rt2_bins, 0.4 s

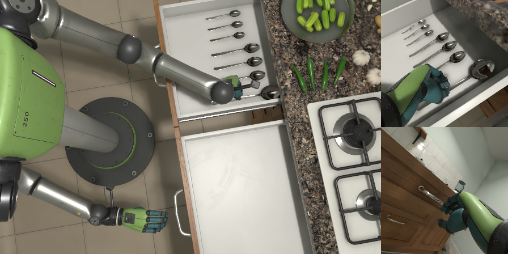R 394 -312 16, 77 -4 -64, 63 -4 77, 19, tips 15 30 124, 21 64 125, 4 64 125, -12 65 122, -28 67 109. L 662 131 21, 38 -31 -87, 6 -93 36, 1, tips 14 -40 123, 23 -55 124, 6 -55 123, -10 -42 58, -22 -41 52. Camera 492 -144 1196, -1 13 -99, 100 4 0

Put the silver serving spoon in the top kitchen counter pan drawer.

0 128 128 128 128 128 128 202 128 128 128 128 128 128 128 128 128 128 128 128 128 128 128 96 121 128 128 128 130 249 129 131 130 129 126 129 128 126 129 128 130 132 128 129 131
